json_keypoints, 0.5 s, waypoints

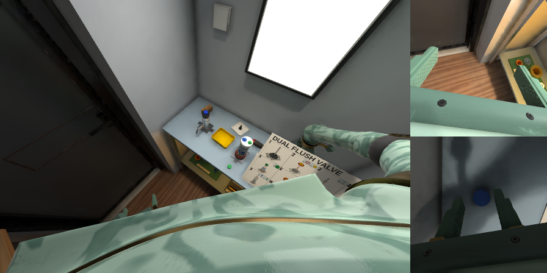R 293 -607 41, -10 -18 -98, -87 50 -1, 43. L 211 242 102, 76 20 -61, 25 -97 -1, 110. Base. Camera 83 -15 750, 53 -11 -84, -21 -98 0
{"right": {"points": [304.6, -585.3, 158.5, 320.3, -622.9, 41.4, 266.0, -591.6, 40.9]}, "left": {"points": [119.3, 217.3, 175.4, 227.4, 178.8, 101.4, 194.4, 304.6, 102.1]}, "base": [0.0, 0.0, 0.000]}

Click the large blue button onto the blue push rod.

{"right": {"points": [302.9, -585.8, 134.1, 317.7, -622.2, 16.5, 263.3, -590.8, 16.7]}, "left": {"points": [119.3, 216.9, 175.1, 227.4, 178.4, 101.1, 194.4, 304.1, 101.8]}, "base": [-0.1, -0.2, 0.000]}
